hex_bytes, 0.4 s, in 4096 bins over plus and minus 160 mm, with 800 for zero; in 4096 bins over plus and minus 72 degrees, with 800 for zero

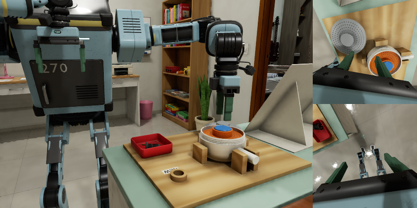R -291 44 691, 0 100 0, -96 0 -26, 110. L 209 184 667, 0 100 0, 4 0 -100, 62. Base. Camera 297, 0 22 97, 100 0 0

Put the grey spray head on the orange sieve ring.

8008008008008008000009184EF9308087FD7FE703800800800
